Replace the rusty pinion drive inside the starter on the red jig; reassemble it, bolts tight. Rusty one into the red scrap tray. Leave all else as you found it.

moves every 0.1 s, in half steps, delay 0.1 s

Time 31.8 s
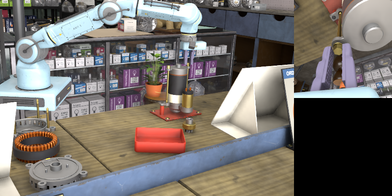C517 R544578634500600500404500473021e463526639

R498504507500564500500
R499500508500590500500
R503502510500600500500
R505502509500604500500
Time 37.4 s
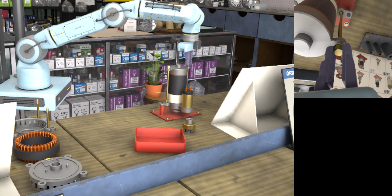C517 R547579636500600500545500589012e466531646

R492500503501394502500
R493500501500396500500
R493500501500394500500
R493500498501394502500
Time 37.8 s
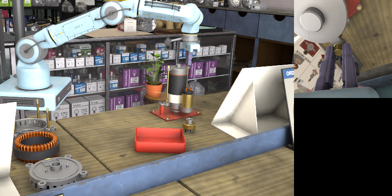C517 R546579636500600500469500595012e464528645

R493500498501394502500
R496500498500398500500
R496498498500398500500
R498498497501400502500
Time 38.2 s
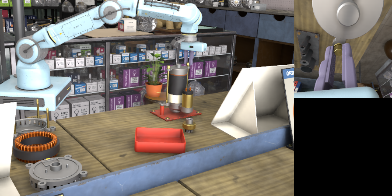C517 R545578635500600500415500553012e463527642

R499496496501400502500
R500496497500406500500
R500494497500430500500
R500494500500456500500
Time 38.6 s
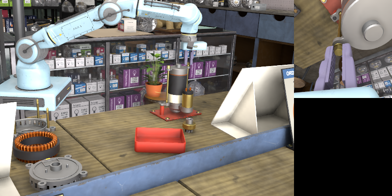C517 R544578634500600500402500481012e463527639

R500494500500480500500
hold
hold
R496492501502500499512
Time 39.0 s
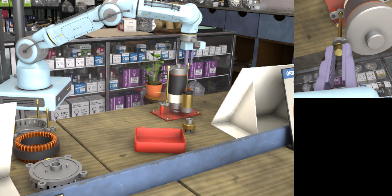C517 R545578634500600500411500454012e463527639

R492492499502504499500
R492496499500516500500
R497504500500534500500
R498502504500564500500
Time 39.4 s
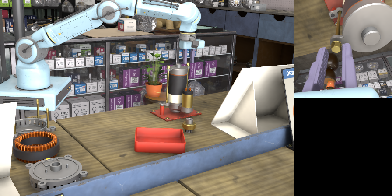C517 R543577634500600500409500459024e462525638

R498500507500588500500
R500500510500600500500
R501502512500602500500e503500510
R503500510500604500500
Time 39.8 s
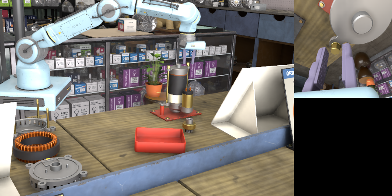C517 R543578635500600500401500516024e462524641

R505502506500604500500
R508502507498606501500
R509500505500604500500
R511500504500608500500
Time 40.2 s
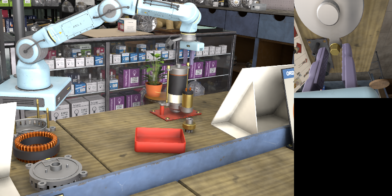C517 R544578637500600500434500575024e463526644

R508500501500610500500
R510502500500612500500
R510500497499610498500
R509502495498612501500
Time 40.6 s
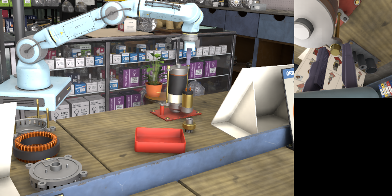C517 R546578637500600500520500598024e465530646

R508502494500610500500
R507502492500610500500
R505500491500608500500
R503502490500606500500
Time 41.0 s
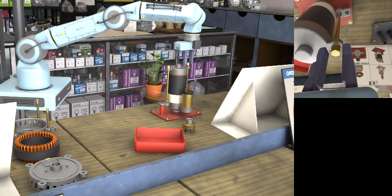C517 R548578636500600500586500551024e468535647

R501502489500606500500
R498498491499604498500
R497502490499602498500
R494500492500602500500
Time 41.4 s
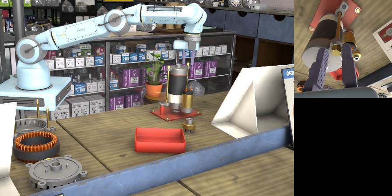C517 R549578634500600500597500474024e469538646

R494500492500602500500
R494502492500602500500
R492498496500600497500
R492500496499598498500
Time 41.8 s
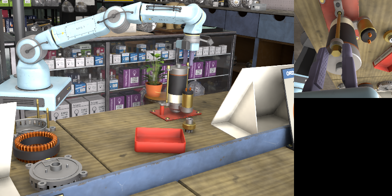C517 R547579632499600500552500414024e468536648

R492500503500574500500
R496500508500548500500
R498498507499524498500
hold
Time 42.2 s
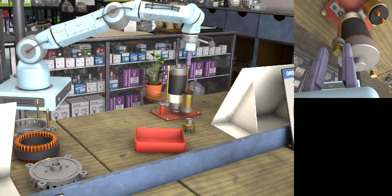C517 R546578633500600500498500400024e467532651

hold
hold
hold
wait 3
R501500502501500502476
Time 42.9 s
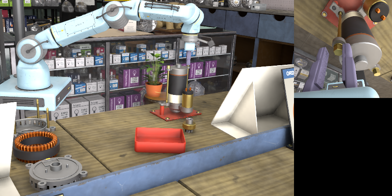C517 R546578633500600500495500400024e467532652

R500500503
hold
hold
R500500503
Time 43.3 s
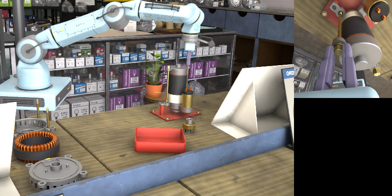C517 R546578633500600500495500400013e467532652

hold
R500500503500492500500
R501500502500476500500
R502500503500452500500
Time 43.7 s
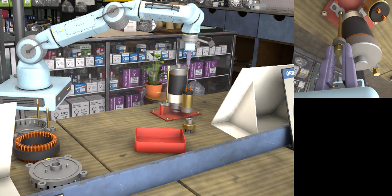C517 R546578633500600500497500400012e467532652

R504500505500422500500
R504500505500402500500
R505500506501396502500
R503502508501394502500
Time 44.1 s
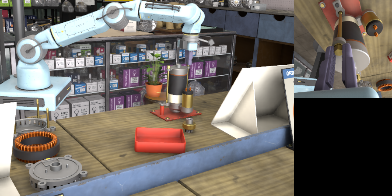C517 R547578633500600499547499412012e467533650

R503502508501394502500
R502502509501392502500
R502502509501392502500
R499502508501392502500
